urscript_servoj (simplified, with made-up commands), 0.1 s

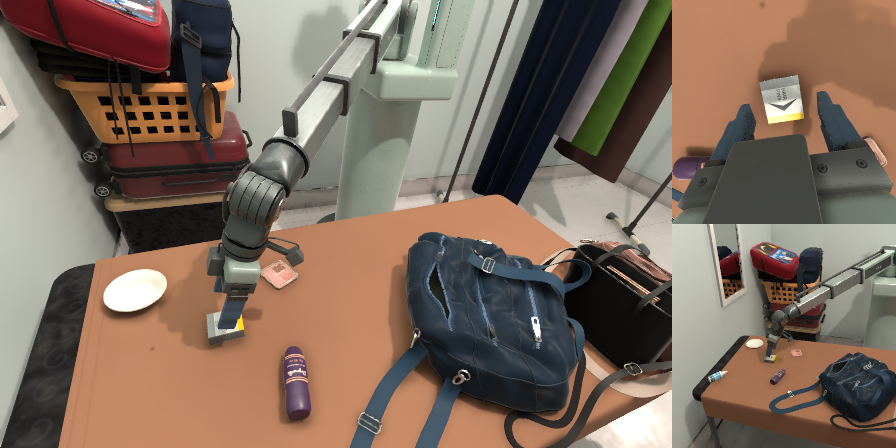R joints -53 78 221 212 -15 -68 57, 666 726 70, 29 0 -96, 0 -100 0, 73. Camera 664 1144 548, -34 -73 -59, -93 35 10
servoj([-0.9209, 1.3530, 0.221, 0.212, -0.2555, -1.1804, 0.9981])
rq_move(57)

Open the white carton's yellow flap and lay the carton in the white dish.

servoj([-0.9210, 1.3497, 0.222, 0.213, -0.2562, -1.1774, 1.0001])
